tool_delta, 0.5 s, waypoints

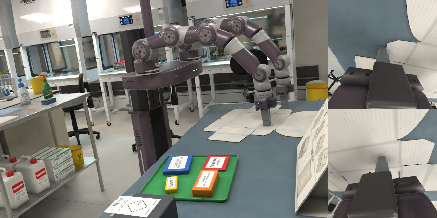R 384 446 1348, 6 100 8, -60 10 -80, 0. L 538 447 1559, 4 100 5, -59 6 -81, 0. Base. Camera 461, -3 23 97, 99 14 0

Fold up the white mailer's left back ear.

R499500507501500500501 L500511469499500500501 B500500500
